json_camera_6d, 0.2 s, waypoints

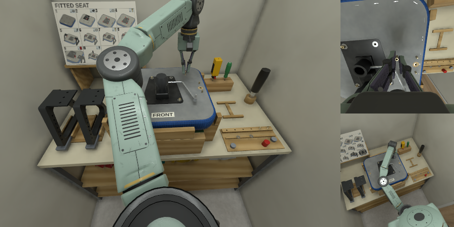R 74 -212 653, 1 68 73, 100 1 -2, 7. Base. Head -4 47. Camera 1328, 0 -68 -73
{"arm": {"position": [0.074, -0.212, 0.653], "rotation": [0.022, -0.729, 0.684, 1.000, 0.008, -0.023], "gripper": 0.007}, "base": [0.000, 0.000, 0.000], "head": [-0.069, 0.820]}

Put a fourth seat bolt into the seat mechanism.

{"arm": {"position": [0.029, -0.222, 0.673], "rotation": [-0.028, -0.729, 0.683, 1.000, -0.021, 0.018], "gripper": 0.007}, "base": [0.000, 0.000, 0.000], "head": [-0.070, 0.819]}
